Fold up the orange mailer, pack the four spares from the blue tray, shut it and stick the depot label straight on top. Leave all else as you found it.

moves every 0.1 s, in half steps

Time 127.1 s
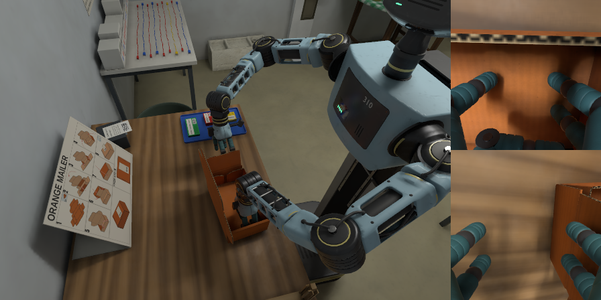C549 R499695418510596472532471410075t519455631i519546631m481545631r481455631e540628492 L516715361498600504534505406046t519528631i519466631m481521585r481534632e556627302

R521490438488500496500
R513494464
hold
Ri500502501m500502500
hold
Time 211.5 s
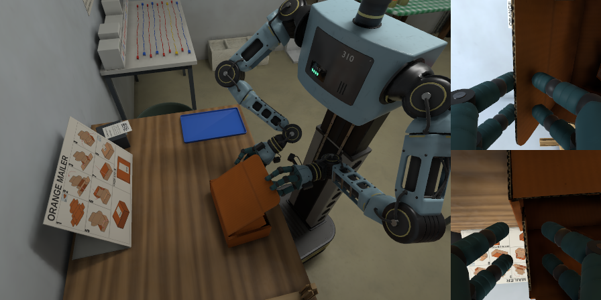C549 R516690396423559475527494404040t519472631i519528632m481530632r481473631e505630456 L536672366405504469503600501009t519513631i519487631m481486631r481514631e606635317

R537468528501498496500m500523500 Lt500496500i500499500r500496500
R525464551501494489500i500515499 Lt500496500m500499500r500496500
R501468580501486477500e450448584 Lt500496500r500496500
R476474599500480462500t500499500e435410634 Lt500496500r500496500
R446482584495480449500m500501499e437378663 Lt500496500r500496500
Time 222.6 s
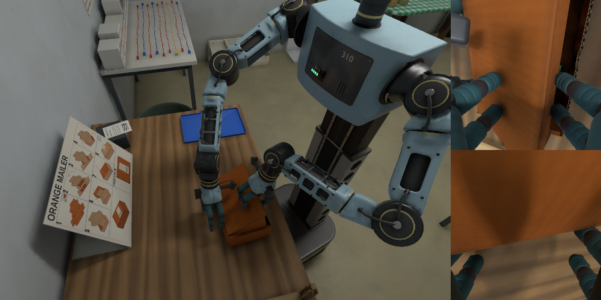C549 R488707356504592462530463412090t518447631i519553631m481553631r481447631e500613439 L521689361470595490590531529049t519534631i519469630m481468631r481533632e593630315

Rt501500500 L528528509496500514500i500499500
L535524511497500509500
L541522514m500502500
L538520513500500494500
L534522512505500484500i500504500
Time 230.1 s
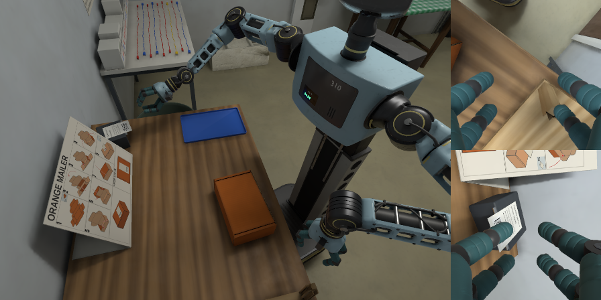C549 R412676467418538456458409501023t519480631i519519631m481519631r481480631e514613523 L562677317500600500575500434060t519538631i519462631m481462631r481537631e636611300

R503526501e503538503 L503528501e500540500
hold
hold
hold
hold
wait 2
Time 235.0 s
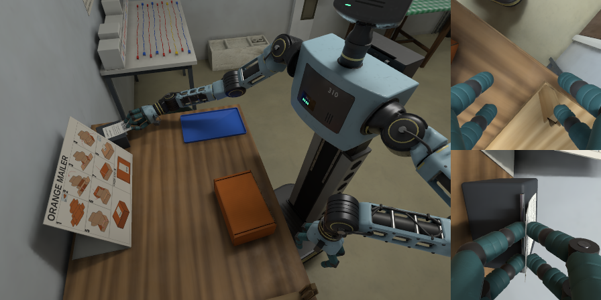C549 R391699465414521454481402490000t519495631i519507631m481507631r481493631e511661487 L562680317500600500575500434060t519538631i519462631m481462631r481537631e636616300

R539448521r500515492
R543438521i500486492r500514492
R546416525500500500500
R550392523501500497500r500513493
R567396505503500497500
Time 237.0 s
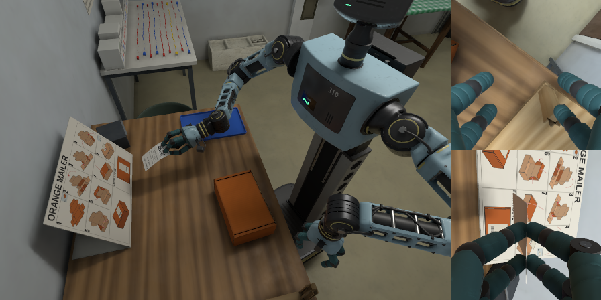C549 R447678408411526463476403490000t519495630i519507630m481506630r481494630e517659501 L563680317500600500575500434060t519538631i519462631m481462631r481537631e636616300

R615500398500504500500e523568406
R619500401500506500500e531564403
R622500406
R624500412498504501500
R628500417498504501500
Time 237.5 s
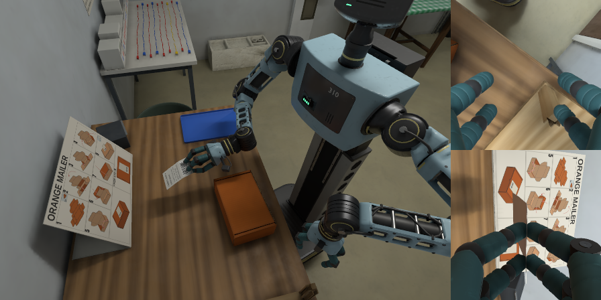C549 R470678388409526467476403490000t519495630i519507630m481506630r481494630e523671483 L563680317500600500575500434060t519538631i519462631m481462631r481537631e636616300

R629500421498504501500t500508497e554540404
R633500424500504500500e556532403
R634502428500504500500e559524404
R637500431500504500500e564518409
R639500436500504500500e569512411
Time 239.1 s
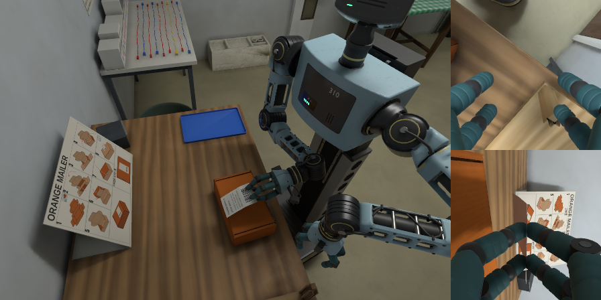C549 R521679363408526472475403492000t519495631i519507630m481506630r481494630e548678450 L563680317500600500575500434060t519538631i519462631m481462631r481537631e636616300

R500500506
hold
R499500504
hold
hold
R501498502 L501496502
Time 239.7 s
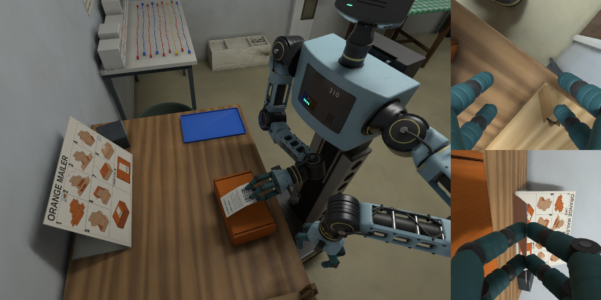C549 R521679363408526472475403492000t519495631i519507630m481506630r481494630e548679450 L563680317500600500575500434060t519538631i519462631m481462631r481537631e636616300

R501486502e499488498 L501486502e502484499
R501470502e499470498 L501470502e502468499
R501450504e499454498 L501450504e502452499
R501436504e501446497 L501436504e503444501
R501434504e501444497 L501432504e503442501
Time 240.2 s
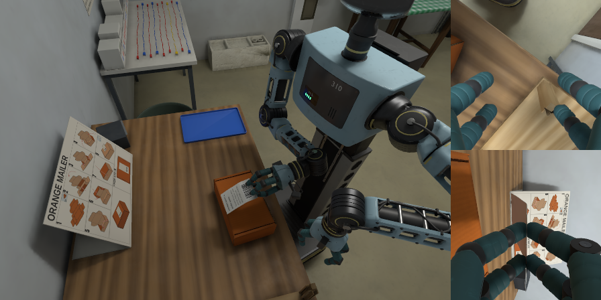C549 R521671363408526472475403492000t519495631i519507630m481506630r481494630e548673450 L563672317500600500575500434060t519538631i519462631m481462631r481537631e636610300

R501436502e501444497 L501434502e502442499
R501440502e499444498 L501440502e500442500
R501444502e499444498 L501444502e500444500
R501446504e500444500 L501446504e500444500
R501452504e500444500 L501452504e500446500
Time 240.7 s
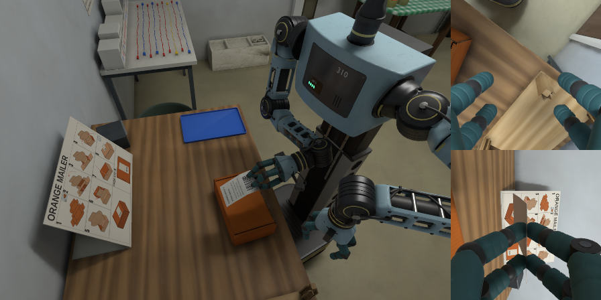C549 R521660363408526472475403492000t519495631i519507630m481506630r481494630e548662450 L563661317500600500575500434060t519538631i519462631m481462631r481537631e636599300

R501466504e501452502 L501466504e500456500
hold
hold
hold
hold
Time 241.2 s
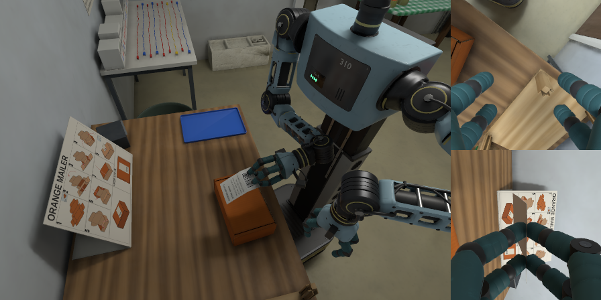C549 R521657363408526472475403492000t519495631i519507630m481506630r481494630e548656450 L563658317500600500575500434060t519538631i519462631m481462631r481537631e636593300

hold
R514536523
R526578540500498500500
R536612556
R536622557
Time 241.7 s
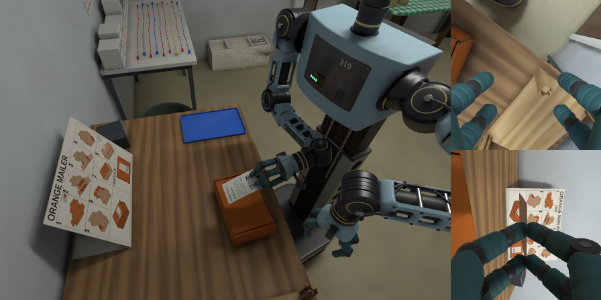C549 R524669368408526471475403492000t519495631i519507630m481506630r481494630e549657455 L563658317500600500575500434060t519538631i519462631m481462631r481537631e636593300

R530614547500498500500
R521598531
R512578517e504502505
R505562509
R502550506502500493500
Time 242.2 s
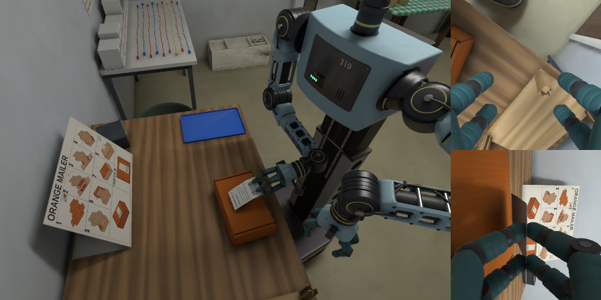C549 R527686373408526470476403492000t519495631i519507630m481506630r481494630e551658460 L563658317500600500575500434060t519538631i519462631m481462631r481537631e636593300

R501542504504500486500
R503536503508500472500
R503528503511500463500
R503518501510500467500
hold
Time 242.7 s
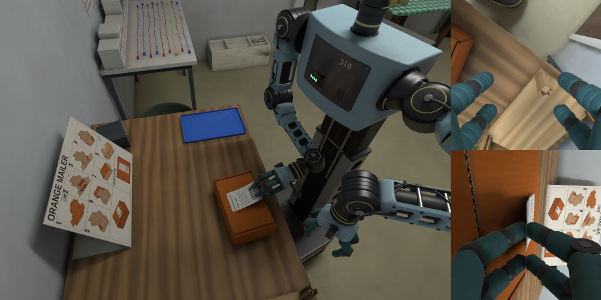C549 R528693373414543473459410487000t519495631i519507630m481506630r481494630e553659461 L563658317500600500575500434060t519538631i519462631m481462631r481537631e636593300

R501504502
hold
hold
hold
R499496503501500496500t500506497i500489495m500489495r500510495
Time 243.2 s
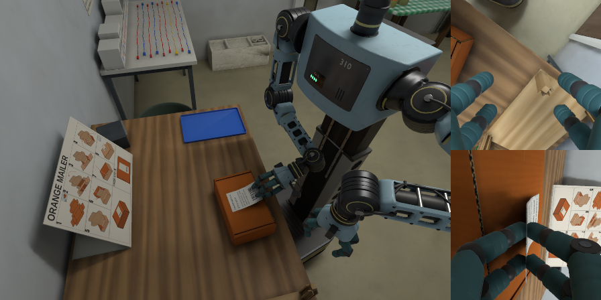C549 R528693373415545473457411486000t519495631i519507630m481506630r481494630e553659461 L563658317500600500575500434060t519538631i519462631m481462631r481537631e636593300

R496494501503500491500t500502499i500496498m500496498r500503498
R494494502506500481500t500499500i500501500m500501500r500499500
R492494501509500470500t500497500i500503500m500503500r500497500
R491494499513500458500t500495500i500505500m500505500r500495500
R489492497516500448500t500482500i500517500m500517500r500482500
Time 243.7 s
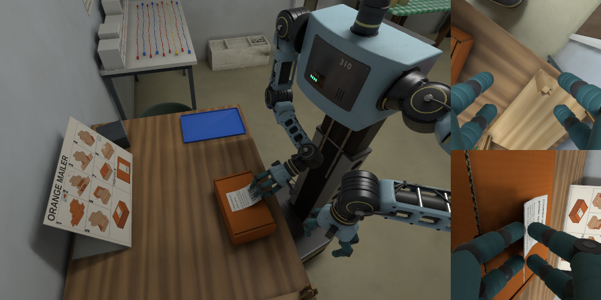C549 R527693373425562476442421481004t519491631i519511631m481509630r481490630e553659461 L563658317500600500575500434060t519538631i519462631m481462631r481537631e636593300

R487494498518500441500t500469499i500527500m500528500r500467499e495498479
R484496497519500437500t500468498i500524500m500526500r500463497
R484500497518500435500t500471496i500516500m500517500r500469496
R484502497520500434500t500480496r500478496
R486506496519500432500t500487498e482488447
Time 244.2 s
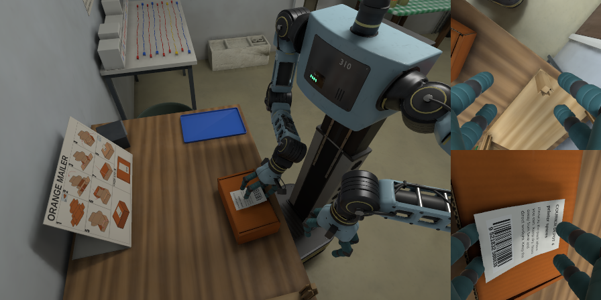C549 R524693372458590487415456473071t519450627i519537631m481537631r481450628e552658456 L563658317500600500575500434060t519538631i519462631m481462631r481537631e636593300

R486508496519500432500t500498501i500498500m500498500r500497501e460482444
R486508496518500435500t500515503i500488499m500488499r500519503e438478447
R484510497519500437500t500526502i500477496m500477496r500535501e427474451
R485512499517500444500t500531498i500467490m500467490r500545494e428472457 L499498504
R487512498515500451500t500503501i500507501m500507501r500504501e437472464
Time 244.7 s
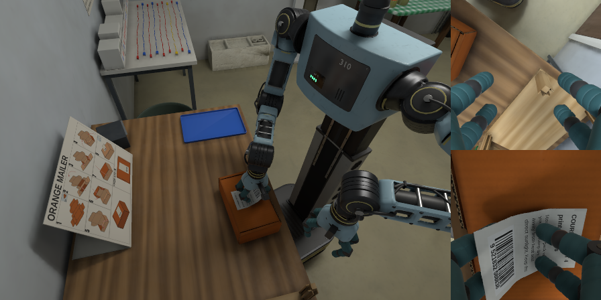C549 R522696371499600500405499469021t519476629i519513626m481512626r481482628e542654446 L563658317500600500575500434060t519538631i519462631m481462631r481537631e636593300

R494508500511500463500t500490502i500521503m500521503r500486502e451476474
R501502502506500475500i500527504r500478503e468484486
R506498504i500515501r500488501
R506502506502500493500i500512501m500510501
R504504507i500509501m500509501r500499500
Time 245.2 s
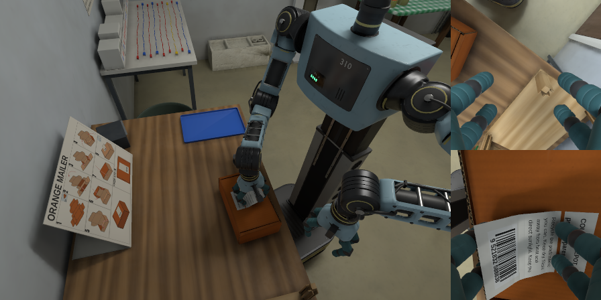C549 R523696371513599504406513469058t519462631i519536631m481535631r481462631e536651442 L563658317500600500575500434060t519538631i519462631m481462631r481537631e636593300

R504504505i500508501m500508501
Rm500508501
Ri500507500
R499506504m500507500
Ri500506500
Rm500507500
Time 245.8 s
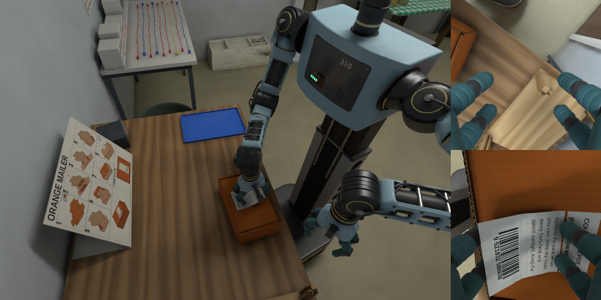C549 R523696371513599504406514469061t519462631i519540631m481538631r481462631e536651443 L563658317500600500575500434060t519538631i519462631m481462631r481537631e636593300

hold
Ri500504501
Ri500503501
Rt500489500r500491500
Rt500483500i500504500m500504500r500489500
Rt500484500m500503500r500490500
Rt500489499i500505500m500502500r500492500
Rr500493500
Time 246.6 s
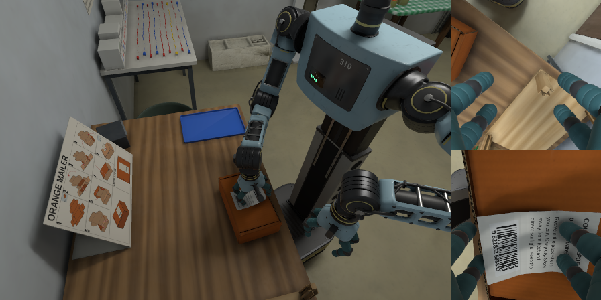C549 R523696371513599504406514469079t519444631i519539631m481540631r481451631e536651443 L563658317500600500575500434060t519538631i519462631m481462631r481537631e636593300

Rr500494500
Ri500506500m500501500r500495500
hold
hold
hold
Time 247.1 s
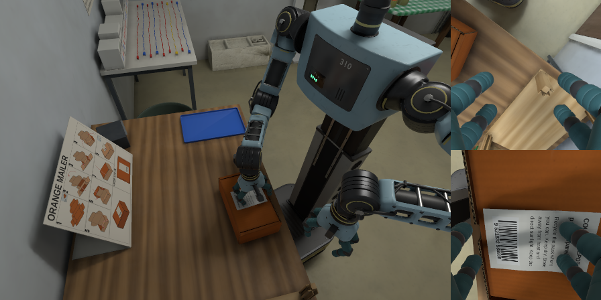C549 R523696371513599504406514469081t519442631i519539631m481540631r481445631e536651443 L563658317500600500575500434060t519538631i519462631m481462631r481537631e636593300

R499496504t500513500i500499500m500498500r500511500
R502488506
R522486514t500512500r500511500
R540490525t500507500r500504500
R540506525t500507500i500488499m500489499r500509500
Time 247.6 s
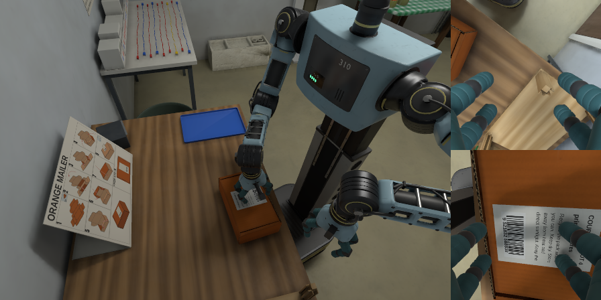C549 R525695373513599504406514469066t519456631i519539631m481539631r481456631e537652444 L562658317500600500575500434060t519538631i519462631m481462631r481537631e636593300

R527518516i500499500m500499500r500504500
R511520509t500504500r500504500
R503512503r500502499
R501498502m500503500
R497488503499500503500i500504500r500501500
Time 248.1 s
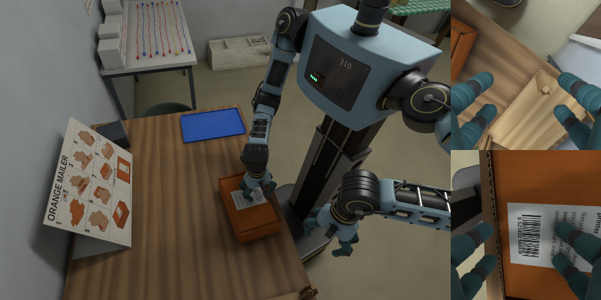C549 R529696375513599504406514470057t519462631i519535631m481536631r481462631e539653446 L563658317500600500575500434060t519538631i519462631m481462631r481537631e636593300

R476490504496500514500m500504500
R457498504492500526500m500502500
R460512505491500524500i500501500
R474522504m500499500
R489520504
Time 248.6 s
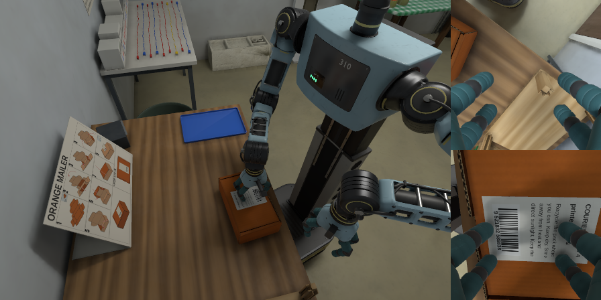C549 R523697375502600501405502469060t519462631i519538631m481539631r481462631e537654449 L563658317500600500575500434060t519538631i519462631m481462631r481537631e636593300

R497512503499500504500
R499500503i500500501m500501501
R500488500i500501501m500501501
R504486486
R510490473
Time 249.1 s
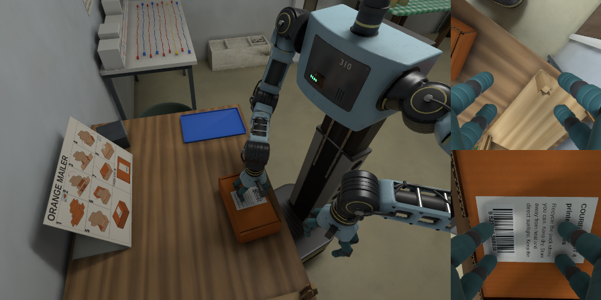C549 R522697374499600500405500469060t519462631i519538631m481538631r481462631e537654448 L562658317500600500575500434060t519538631i519462631m481462631r481537631e636593300

R511504475
R509514484
R504516494
hold
R501500502
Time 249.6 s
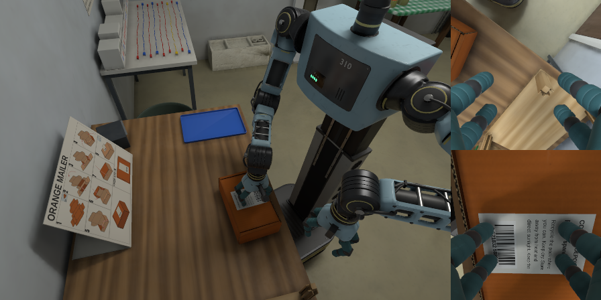C549 R523698371499600500405499470060t519462631i519538631m481539631r481462631e538653445 L563658317500600500575500434060t519538631i519462631m481462631r481537631e636593300

R498490501m500499500
R484486495i500499500
R470490493
R473502494
R483516499
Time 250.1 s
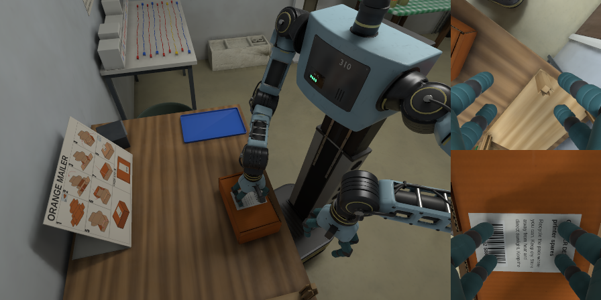C549 R520697369500600500405500469060t519462631i519538631m481538631r481462631e536652444 L563658317500600500575500434060t519538631i519462631m481462631r481537631e636593300

R494516500
hold
R499500503i500501500m500501500
R497490505i500502500
R494488519
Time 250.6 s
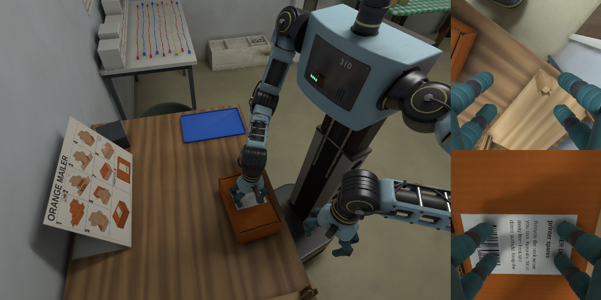C549 R519697369499600500405499469059t519462631i519537631m481537631r481462631e536651444 L563658317500600500575500434060t519538631i519462631m481462631r481537631e636593300

R492490532
R494502532
R498516524i500499500
R499518511
R499512504
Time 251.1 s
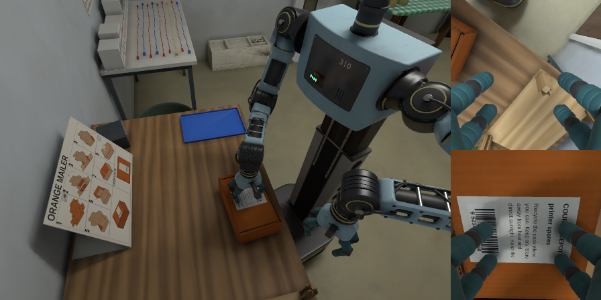C549 R518697373499600500405499469060t519462631i519538631m481538631r481462631e536653447 L563657317500600500575500434060t519538631i519462631m481462631r481537631e636593300

R499500504e492498501
R499490504i500500501
R499488504
hold
hold
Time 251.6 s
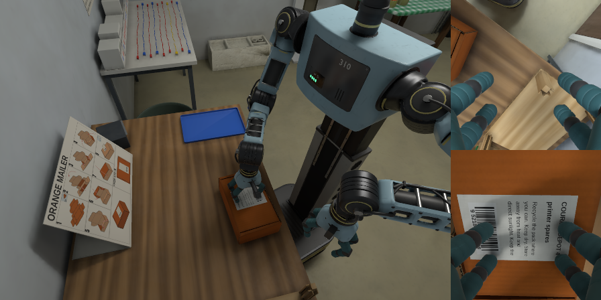C549 R518696374500600500405500469060t519462631i519538631m481538631r481462631e535653448 L562658317500600500575500434060t519538631i519462631m481462631r481537631e636593300

hold
hold
R501498502
R501492502t500494500i500506499m500506500r500494500
R501456502t500485500i500515499m500515500r500485500
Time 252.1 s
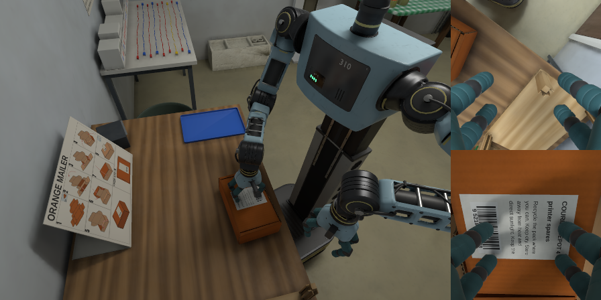C549 R518696374500600500405500469062t519461631i519539631m481539631r481461631e535652447 L563658317500600500575500434060t519538631i519462631m481462631r481537631e636593300

R497416505i500514500
R487388517e464484493
R473382532i500504500e406462517
R455392555e369444544
R439408575e362434567
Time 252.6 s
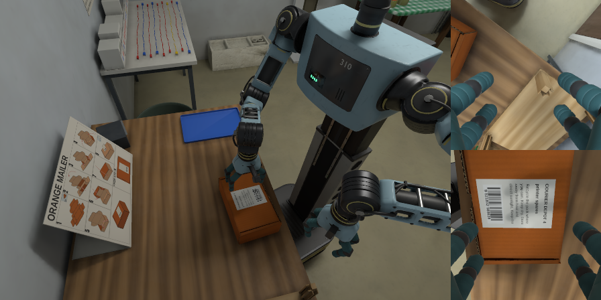C549 R514677377499600499405499469089t519447631i519553631m481553631r481447631e524648449 L563658317500600500575500434060t519538631i519462631m481462631r481537631e636593300

R425426591e384436581
R424440593e410442585
R444460572e441456564
R468476542
hold
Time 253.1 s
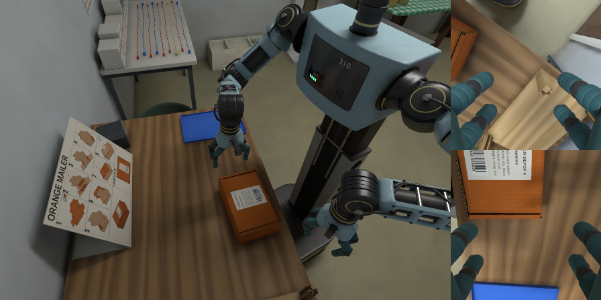C549 R502666391499600500405499469089t519447631i519553631m481553631r481447631e507638463 L562658317500600500575500434060t519538631i519462631m481462631r481537631e636593300

hold
hold
hold
hold
hold
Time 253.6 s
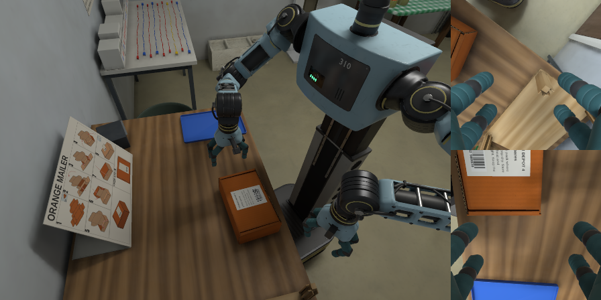C549 R501666392500600500405500469089t519447631i519553631m481553631r481447631e506638463 L563658317500600500575500434060t519538631i519462631m481462631r481537631e636593300

R501500504
hold
hold
hold
hold
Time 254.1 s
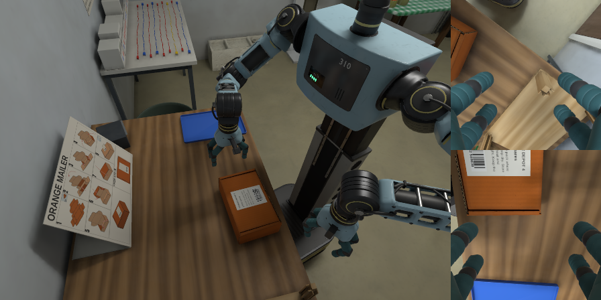C549 R501666392500600500405500469089t519447631i519553631m481553631r481447631e506638463 L563658317500600500575500434060t519538631i519462631m481462631r481537631e636593300

hold
hold
hold
hold
hold
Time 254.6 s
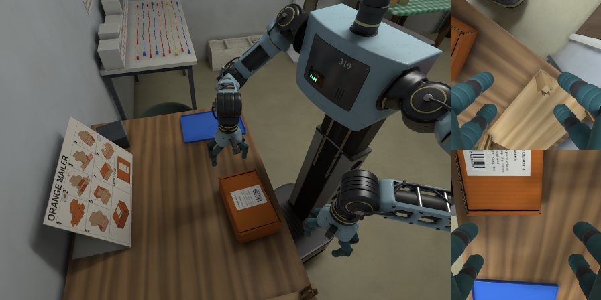C549 R501666392500600500405500469089t519447631i519553631m481553631r481447631e506638463 L563658317500600500575500434060t519538631i519462631m481462631r481537631e636593300

done
